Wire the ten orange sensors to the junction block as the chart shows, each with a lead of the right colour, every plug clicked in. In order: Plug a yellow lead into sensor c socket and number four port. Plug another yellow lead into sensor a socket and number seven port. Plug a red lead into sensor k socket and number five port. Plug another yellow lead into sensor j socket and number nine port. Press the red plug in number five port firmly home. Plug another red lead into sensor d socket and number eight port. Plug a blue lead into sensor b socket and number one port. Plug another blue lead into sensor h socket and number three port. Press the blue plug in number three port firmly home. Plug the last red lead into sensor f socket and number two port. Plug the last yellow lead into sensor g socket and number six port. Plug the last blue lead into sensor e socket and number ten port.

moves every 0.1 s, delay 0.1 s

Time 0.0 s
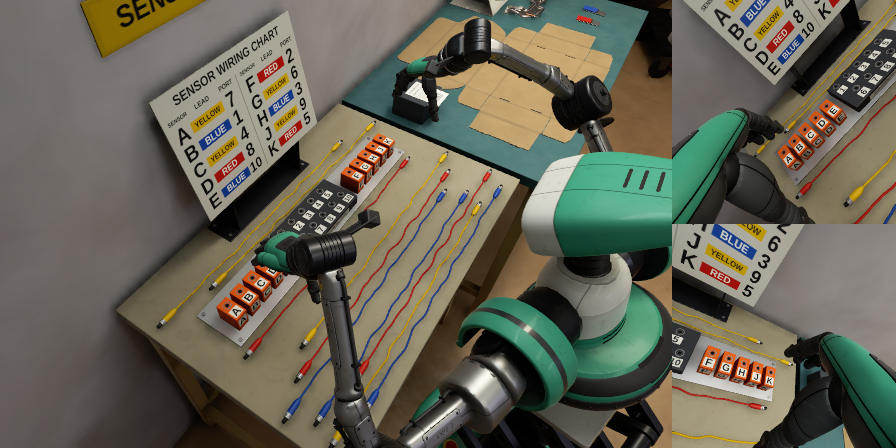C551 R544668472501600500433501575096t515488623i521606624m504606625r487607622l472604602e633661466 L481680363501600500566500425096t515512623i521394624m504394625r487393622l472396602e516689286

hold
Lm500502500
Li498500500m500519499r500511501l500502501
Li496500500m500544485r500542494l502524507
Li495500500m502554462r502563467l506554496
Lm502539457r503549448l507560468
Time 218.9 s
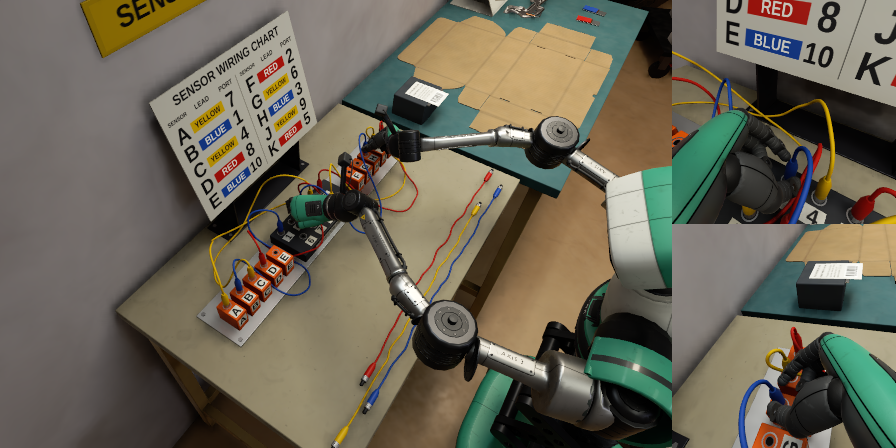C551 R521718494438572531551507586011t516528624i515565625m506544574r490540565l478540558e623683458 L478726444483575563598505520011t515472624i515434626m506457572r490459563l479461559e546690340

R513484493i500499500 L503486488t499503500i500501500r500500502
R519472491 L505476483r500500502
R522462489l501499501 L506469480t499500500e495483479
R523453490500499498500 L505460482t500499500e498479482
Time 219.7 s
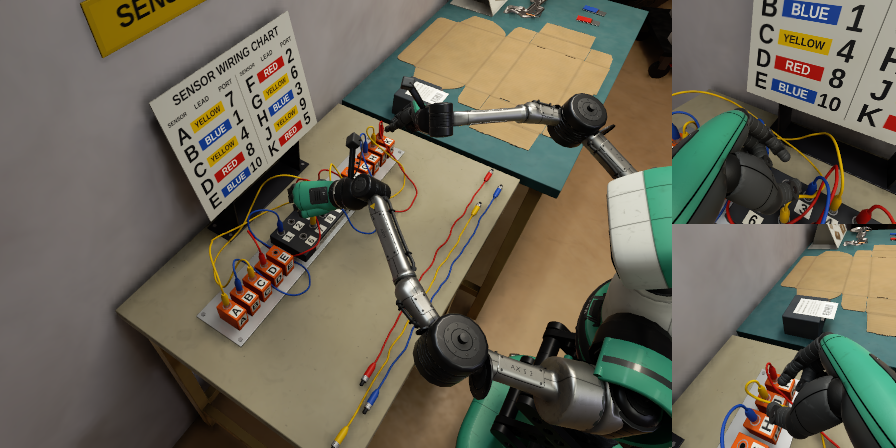C551 R537696488444578528543499590011t515528624i515565625m507544574r490540566l479539560e636671464 L482700430483578560598507518011t515472624i515435626m506456574r490460566l479461560e545678326

R522504499505488484500 L512492472485505502500e500489480
R522505498504488484500 L513503471483506502500e500491480
R522506498504489483500e517494506 L513506471483507502500
R521506498504489483500 L513507471483507502500
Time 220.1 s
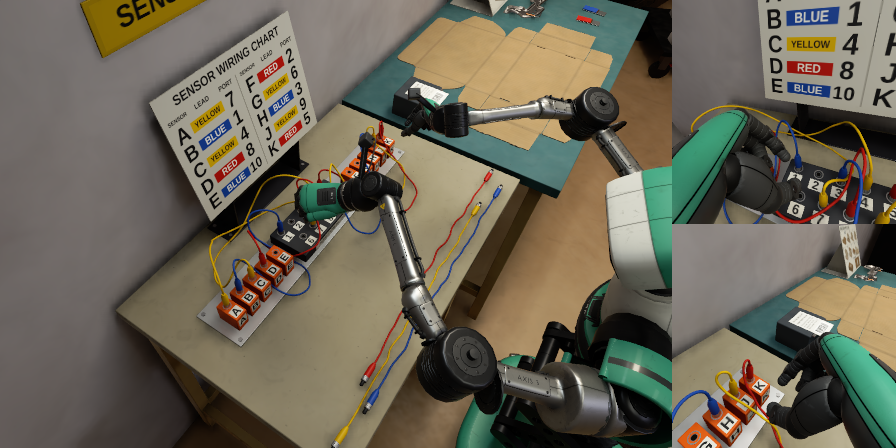C551 R547698488458588525526486595011t515528624i515565625m507544574r490540566l479539560e643669468 L487699418484589544599513508011t515471624i515435626m506456574r490460566l479461560e545674318

R521505499504489484500 L513507471483506502500
R522506498504488484500 L513507471483506503500
R522506499504488484500 L513507472483506503500
R522506498504489484500 L513506472483506502500
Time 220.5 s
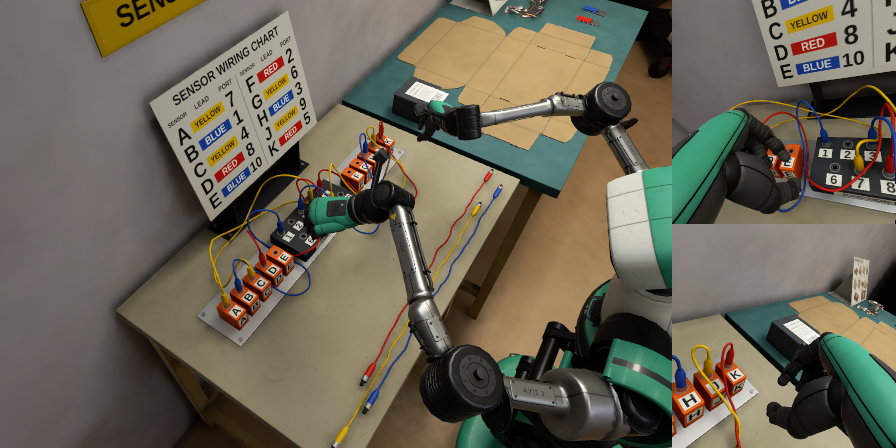C551 R556701487475594525506476597011t515528624i515565625m507544574r490540566l479539560e650668470 L492702406483596523598518496011t515471624i515435626m506456574r490460566l479461560e545673310

R522506498504489484500 L514506471483506502500
R522506498504488483500 L514507471483506502500
R522506498504488483500 L513507471483506502500e504495483
R521507497504489484500 L513507472483506502500e504495485
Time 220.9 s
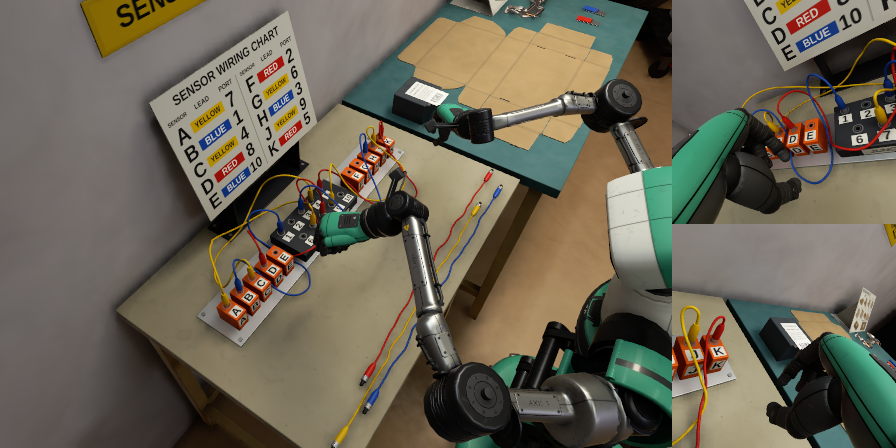C551 R565703486493596528483471594011t515528624i515565625m507544574r490540566l479539560e656667472 L498705393481598502597519483011t515471624i515435626m506456574r490460566l479461560e546671303

R521507497504489484500 L514508472483506502500e504496485
R521506498504488484500 L514508472483506503500
R522507498504488484500 L513508471483506503500
R522507497504489484500 L514507472483506502500
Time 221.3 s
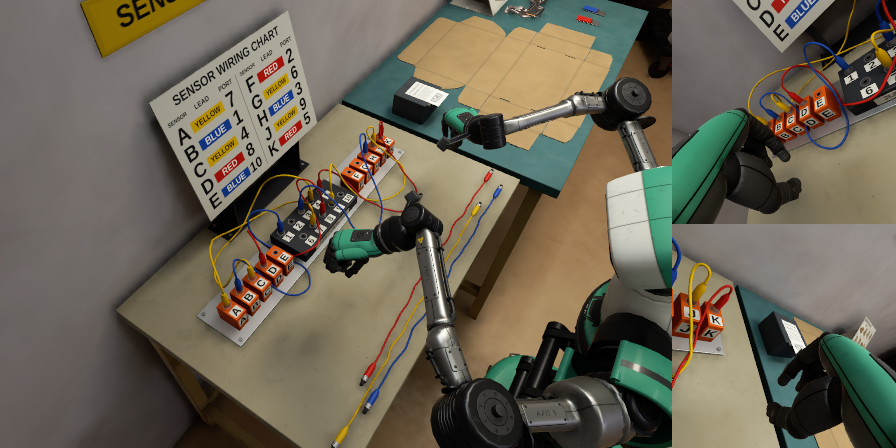C551 R575706486509594534462472588011t515528624i515565625m507544574r490540566l479539560e662667474 L503708381477595481594517470011t515471624i515435626m506456574r490460566l479461560e548671297

R522507497504489483500 L514507472483506502500
R522507497505488483500 L514508471484506502500
R522507497505488484500 L514509471484506502500
R522507497504489484500 L514510471483506502500e505500485
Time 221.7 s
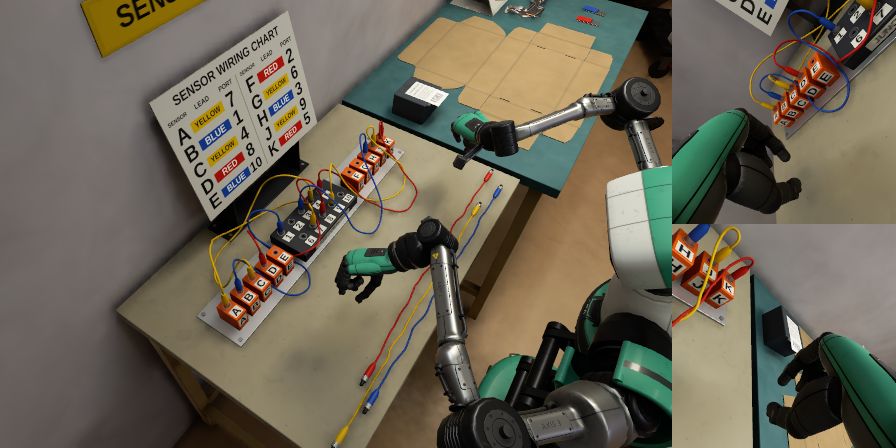C551 R584709485523587543442477578011t515528624i515565625m507544574r490540566l479539560e668668475 L509711369471588462590512459011t515471624i515435626m506456574r490460566l479461560e550672290

R523508497504489484500 L514513470483506503500
R524512497504489484500 L514519470484506503500
R524518497504489484500 L514526470486505502500
R524525497503490486500 L512529473489503501500
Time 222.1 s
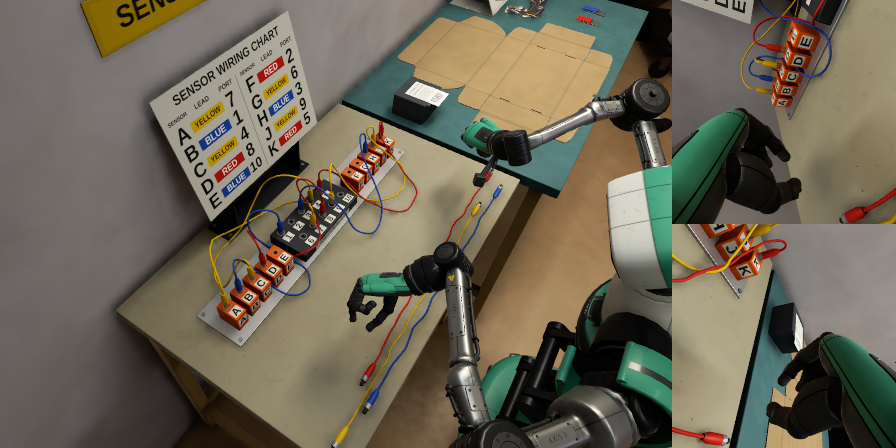C551 R594714484535578552427488567011t515528624i515565625m507544574r490540566l479539560e674670476 L514718356464577447586505449011t515471624i515435626m506456574r490460566l479461560e552674283

R524531497503491488500 L510528478491503501500
R522532498502493490500 L509524483493502501500
R518529499502494491500e509508502 L507521485494502501500e503507492
R513523499501496494500 L505517488496501500500
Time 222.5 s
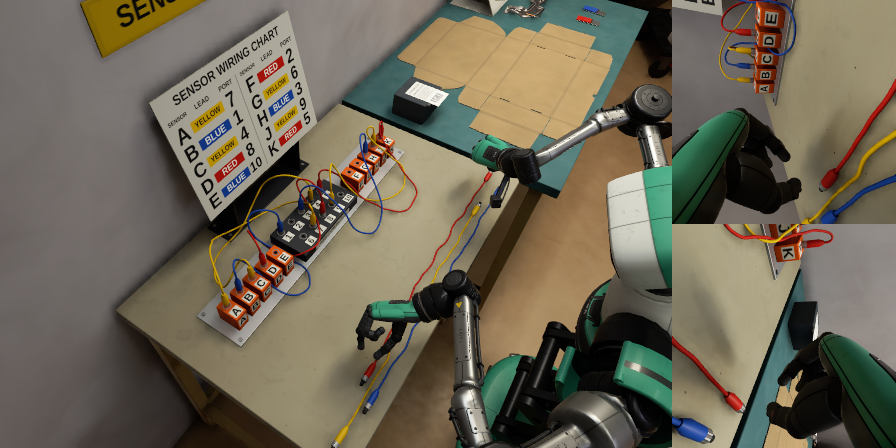C551 R603726484540570559418497558011t515528624i515565625m507544574r490540566l479539560e680675477 L518728348461570440584501446011t515471624i515435626m506456574r490460566l479461560e553679279

R510516498501497496500 L504512491497501500500
R505508499 L503507495
R502503500
R500500500500500499500
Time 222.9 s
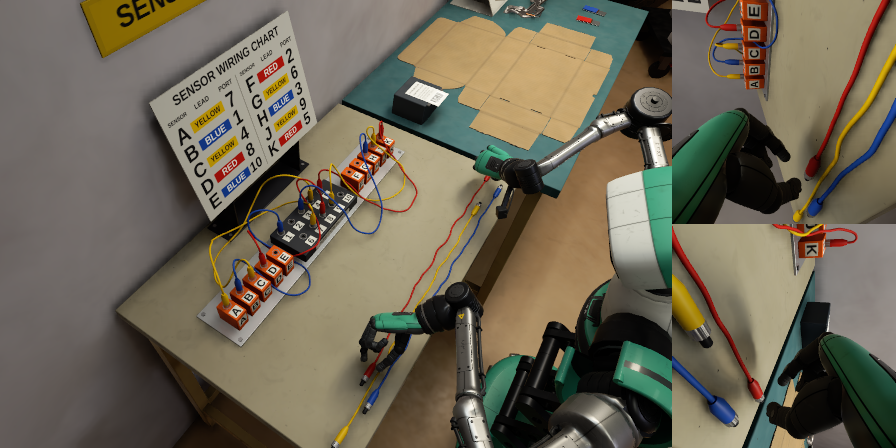C551 R606730484540568561417499556011t515528624i515565625m507544574r490540566l479539560e681676478 L519731345460568439584499445011t515471624i515435626m506456574r490460566l479461560e553680277

hold
hold
L501490503
L501481507502499500500
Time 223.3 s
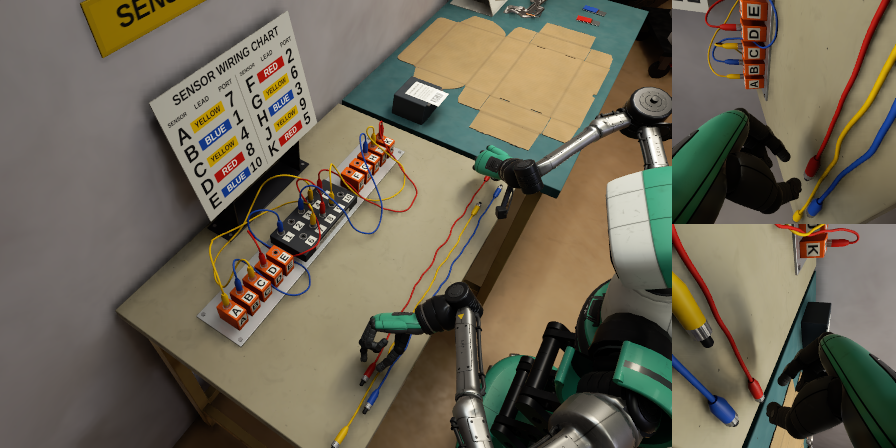C551 R605730484541568561417500555011t515528624i515565625m507544574r490540566l479539560e681676477 L519730345460569439584499445011t515471624i515435626m506456574r490460566l479461560e553680278

L496473517507498498500
L490471526511497497500
L484469533515495496500e496483518
L482468536517495495500
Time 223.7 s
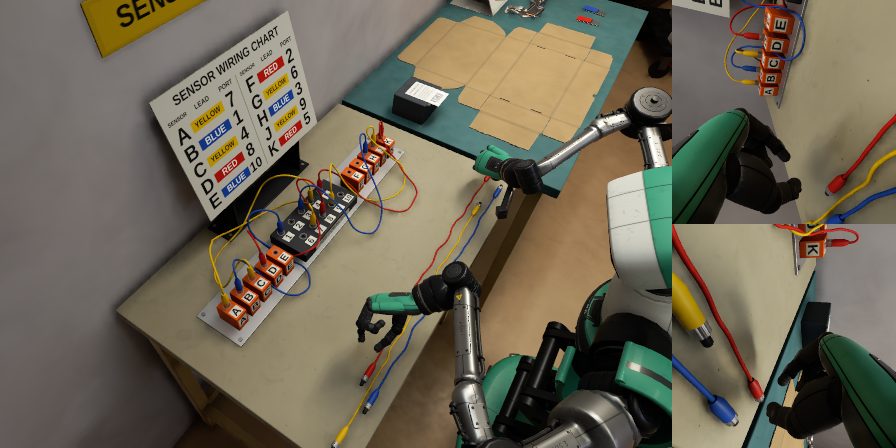C551 R606730484541568561417500556011t515528624i515565625m507544574r490540566l479539560e681676477 L516720355466578447586504449011t515471624i515435626m506456574r490460566l479461560e552675283

L481466537518495495500
L481467537518495495500
L481468537519494495500
L481469537519494495500e497490522
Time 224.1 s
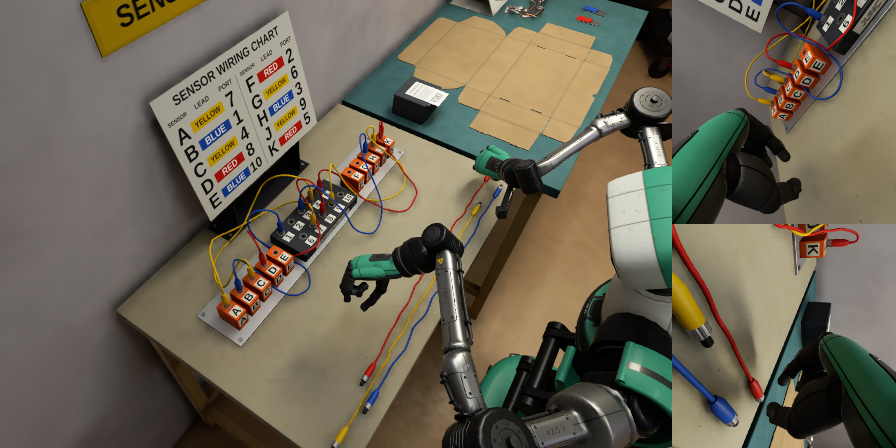C551 R606730484541568561417500556011t515528624i515565625m507544574r490540566l479539560e680676477 L508707371476591466590509458011t515471624i515435626m506456574r490460566l479461560e550670292

L482472536518495495500e498490522
L482476535518495496500
L482480535519495496500
L482485534519494496500
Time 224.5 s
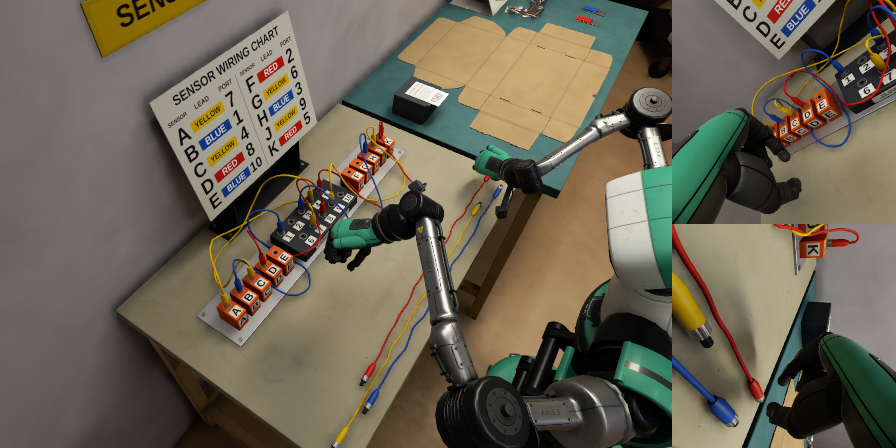C551 R606730484541568561417500555011t515528624i515565625m507544574r490540566l479539560e681676478 L501697387484598489594512468011t515471624i515435626m506456574r490460566l479461560e548667301

L483491533518494495500
L483495532518495495500
L483499532518495496500e497504516
L483501531518494496500
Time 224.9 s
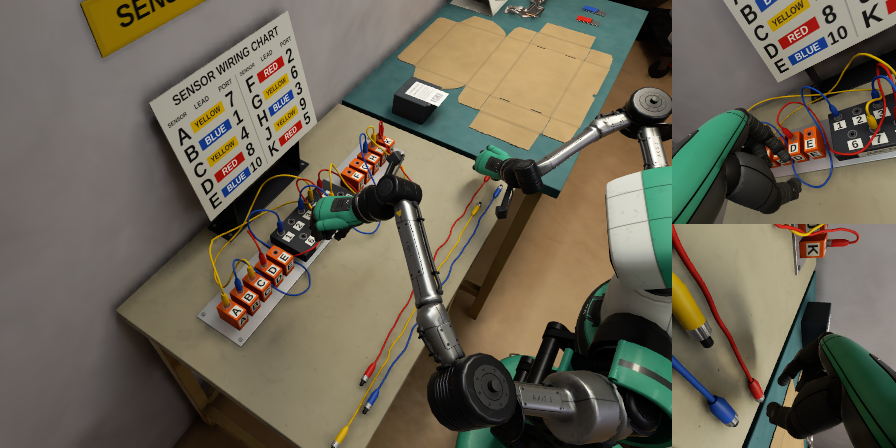C551 R605730484541568561417500556011t515528624i515565625m507544574r490540566l479539560e681676477 L494694401491599513597511479011t515471624i515435626m506456574r490460566l479461560e547669309

L484502531518494496500
L483503531519494495500
L483502532519494495500
L483503532518494496500
